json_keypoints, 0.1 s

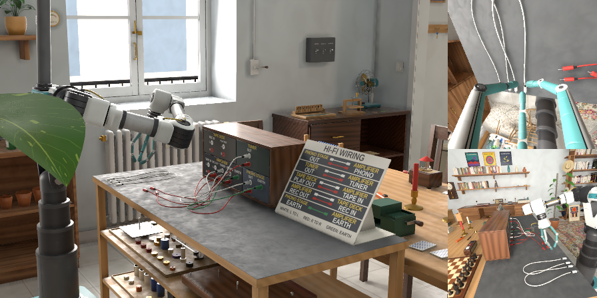R 417 60 109, -24 26 -93, -59 -80 -7, 20, tips 0 -17 200, 14 8 199, -14 9 200. Base. Camera -820 -2287 700, 57 79 -20, 81 -59 0
{"arm": {"points": [446.5, 28.5, 221.0, 429.2, 75.8, 110.3, 405.4, 43.8, 107.5], "thumb": [0.0, -16.5, 199.6], "index": [14.0, 8.0, 199.1], "middle": [-13.9, 8.6, 199.7]}, "base": [0.0, 0.0, 0.000]}

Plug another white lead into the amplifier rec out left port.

{"arm": {"points": [408.3, 88.2, 205.8, 368.9, 121.2, 95.5, 364.0, 81.9, 92.7], "thumb": [0.0, -16.7, 199.6], "index": [13.7, 8.1, 199.3], "middle": [-14.3, 8.7, 199.8]}}
